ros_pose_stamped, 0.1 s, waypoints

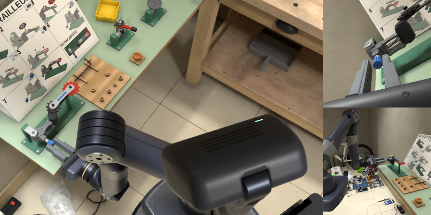R 420 309 72, 92 38 1, 37 -87 -32, 21. Base. Camera -107 352 1147, 37 -31 -87, -56 -83 6
pose: {position: {x: 0.4196, y: 0.3094, z: 0.0722}, orientation: {x: -0.705, y: -0.023, z: -0.663, w: 0.252}}
gripper: {position: 0.0207}
base: {forward: 0.0000, left: 0.0000, turn_left: 0.000}

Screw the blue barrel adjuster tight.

pose: {position: {x: 0.4196, y: 0.3097, z: 0.0726}, orientation: {x: -0.705, y: -0.019, z: -0.661, w: 0.254}}
gripper: {position: 0.0097}
base: {forward: 0.0012, left: -0.0005, turn_left: 0.000}
